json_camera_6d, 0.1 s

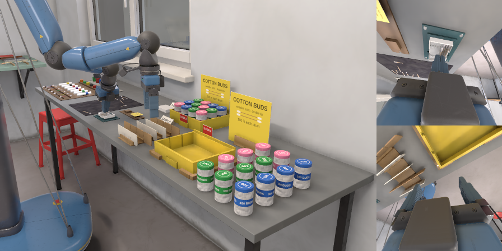R -127 -54 1243, 1 95 32, 28 31 -91, 94. L -385 -77 1688, -24 75 62, -81 20 -55, 1. Base. Camera 511, -1 -95 -32
{"right": {"position": [-0.127, -0.054, 1.243], "rotation": [0.961, -0.095, 0.261, 0.277, 0.308, -0.910], "gripper": 0.094}, "left": {"position": [-0.385, -0.077, 1.688], "rotation": [0.537, 0.634, -0.557, -0.808, 0.197, -0.555], "gripper": 0.001}, "base": [0.000, 0.000, 0.000]}

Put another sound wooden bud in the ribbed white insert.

{"right": {"position": [-0.126, -0.054, 1.243], "rotation": [0.961, -0.095, 0.261, 0.278, 0.308, -0.910], "gripper": 0.094}, "left": {"position": [-0.385, -0.075, 1.690], "rotation": [0.537, 0.633, -0.557, -0.808, 0.197, -0.555], "gripper": 0.000}, "base": [0.000, 0.000, 0.000]}
